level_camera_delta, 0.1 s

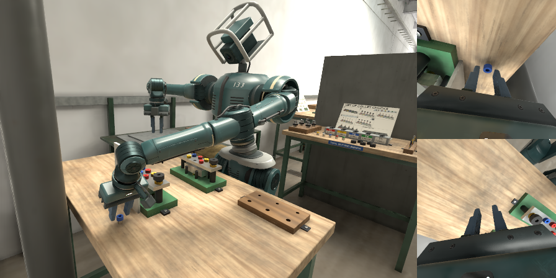R -231 236 1043, 1 100 -1, 100 -1 -2, 26. L -232 370 563, -29 91 31, -72 1 -69, 31. Base. Camera 402, 1 25 97, 100 -5 0

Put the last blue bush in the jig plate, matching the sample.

R500500500 L499502500500500500500 B500500500
